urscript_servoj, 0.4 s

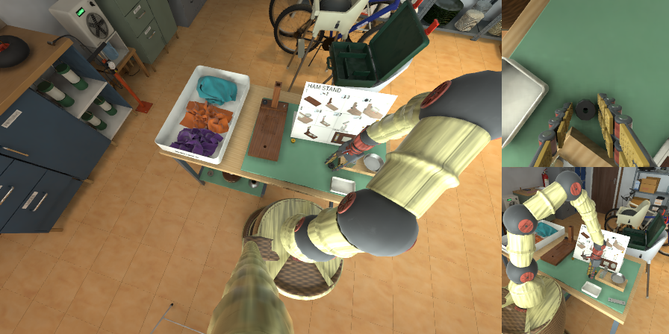R joints 32 11 42 101 7 34 22, 409 -214 836, -7 13 -99, 87 50 0, 40. Torso joints 213. Base. Camera 32 194 1679, 36 4 -93, 9 -100 0
servoj([0.5613, 0.1884, 0.7396, 1.7545, 0.1277, 0.5852, 0.3781])
rq_move(178)
set_torso([0.213])
set_base([0.000, 0.000, 0.0000])

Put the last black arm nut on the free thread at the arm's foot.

servoj([0.5654, 0.1844, 0.7414, 1.7570, 0.1377, 0.5807, 0.3647])
rq_move(255)
set_base([0.000, 0.000, 0.0001])
